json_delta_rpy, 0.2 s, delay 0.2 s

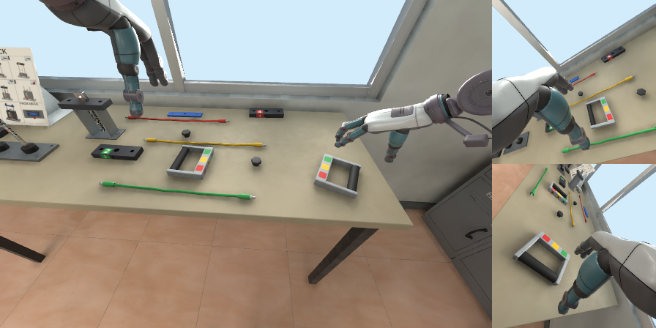R 666 -374 86, 22 -4 -97, 48 87 7, 119, tips 21 -14 152, 30 130 154, 6 130 155. L 640 189 283, 0 0 -100, -100 0 0, 119, tips 22 14 152, 30 -130 154, 6 -130 154. Base. Camera 256 -3 442, 71 -2 -71, -3 -100 0

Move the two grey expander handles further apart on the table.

{"right": {"position": {"x": -11.0, "y": -1.1, "z": -0.3}, "rotation": {"roll": 0.9, "pitch": 3.1, "yaw": 0.0}}}
